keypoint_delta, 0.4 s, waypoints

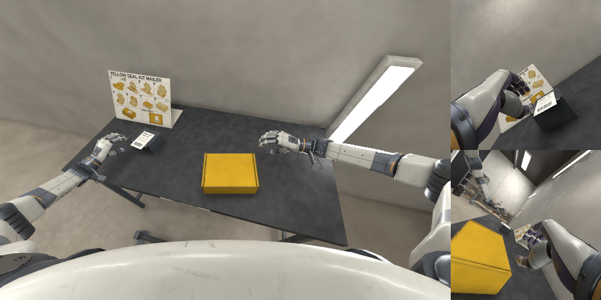R 176 536 401, -69 70 19, -68 -72 17, 41, tips 15 19 125, 21 75 126, 4 75 125, -12 76 122, -27 78 109. L -507 592 474, 32 58 75, -25 81 -53, 29, tips 15 -25 125, 21 -69 126, 4 -69 125, -13 -69 121, -27 -71 109. Base. Head 0 54. Camera 725, 0 81 59, 100 0 0

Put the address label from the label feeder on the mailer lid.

R500548500503503499496496500t500500500i500500500m500500500r500500500l500500500 L500548500498503497501496502t500500500i500500500m500500500r500500500l500500500 B500500500 E501500
